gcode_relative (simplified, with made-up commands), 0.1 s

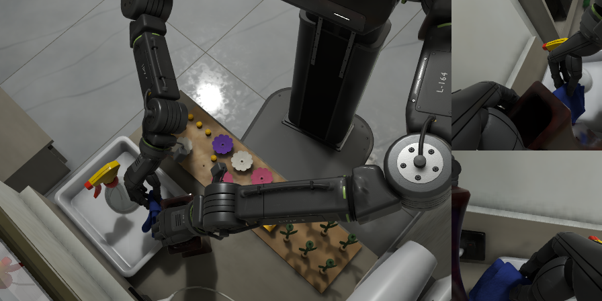R 554 -145 920, 32 39 -86, 84 -55 6, 8, tips 13 26 106, 17 47 107, 2 46 107, -11 39 103, -24 40 92. L 569 -37 1000, -8 -2 -100, -58 81 3, 55, tips 15 -7 105, 17 -75 105, 3 -74 106, -10 -73 103, -23 -73 92. Base. Camera 687 201 1912, -29 -25 -92, -52 85 -6

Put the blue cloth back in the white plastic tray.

T1 G91 G1 X3.0 Y-1.7 Z0.4 A-2.6 B1.5 C2.4 S0.0
T2 G91 G1 X-3.2 Y1.9 Z-3.2 A-0.2 B-0.5 C-4.1 S40.7
